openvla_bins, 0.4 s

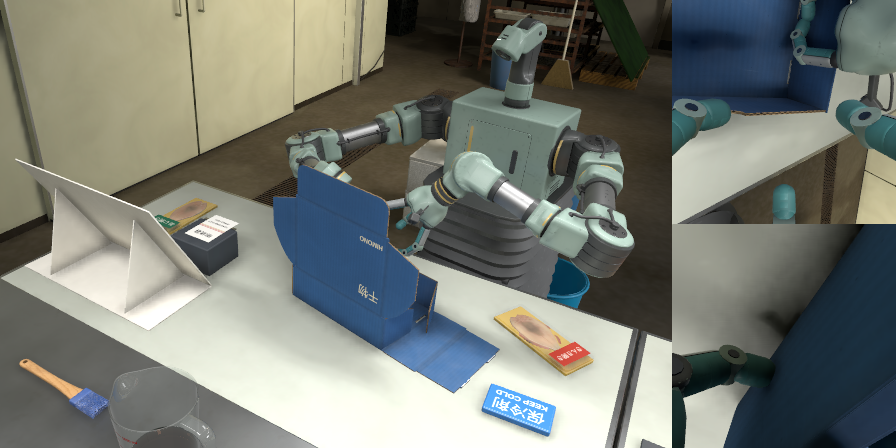R -43 126 1369, -13 91 40, 73 36 -58, 7, tips 0 -15 132, 0 6 132, -13 7 128. L 128 19 1313, -62 53 58, -78 -50 -38, 80, tips 0 48 147, 42 -25 147, -42 -24 146. Base. Camera 803, 4 -87 -49

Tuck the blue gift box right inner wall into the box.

128 128 128 128 128 128 0 128 128 127 129 128 128 128 128 128 101 118 178 106 76 57 145 128 128 128 128 128 128 128 128 128 128 128 128
